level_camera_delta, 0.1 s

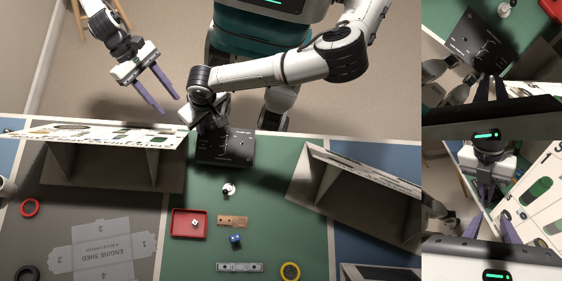R -123 898 468, 53 72 -45, -65 0 -76, 50. L -23 963 420, 0 100 0, -73 0 -68, 16. Base. Camera 1023, 0 93 37, 100 0 0

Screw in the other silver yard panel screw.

R500500500 L500500500500465499484 B500500500
